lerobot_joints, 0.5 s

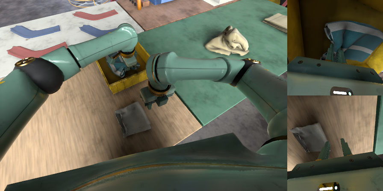R joints 69 32 -74 132 117 -131 128, 338 -95 872, -1 3 -100, 22 -98 -4, 35. L joints 85 -1 -85 60 91 -101 21, 600 -14 844, 24 8 -97, 92 29 25, 10. Torso joints 272. Base. Camera 158 -13 1289, 48 -10 -87, -20 -98 0
{"right_j1.pos": 69.0, "right_j2.pos": 32.0, "right_j3.pos": -73.9, "right_j4.pos": 131.6, "right_j5.pos": 116.9, "right_j6.pos": -130.8, "right_j7.pos": 128.0, "right_grip.pos": 32, "left_j1.pos": 85.1, "left_j2.pos": -1.1, "left_j3.pos": -85.3, "left_j4.pos": 59.8, "left_j5.pos": 91.4, "left_j6.pos": -101.1, "left_j7.pos": 20.8, "left_grip.pos": 9, "t1.pos": 271.8, "forward.pos": 0.0, "left.pos": 0.0, "turn_left.pos": 0.0}

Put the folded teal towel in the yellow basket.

{"right_j1.pos": 69.0, "right_j2.pos": 32.0, "right_j3.pos": -73.9, "right_j4.pos": 131.6, "right_j5.pos": 116.9, "right_j6.pos": -130.8, "right_j7.pos": 128.0, "right_grip.pos": 32, "left_j1.pos": 84.1, "left_j2.pos": -1.3, "left_j3.pos": -85.1, "left_j4.pos": 59.1, "left_j5.pos": 92.2, "left_j6.pos": -100.9, "left_j7.pos": 20.0, "left_grip.pos": 4, "t1.pos": 271.8, "forward.pos": 0.0, "left.pos": 0.0, "turn_left.pos": 0.0}
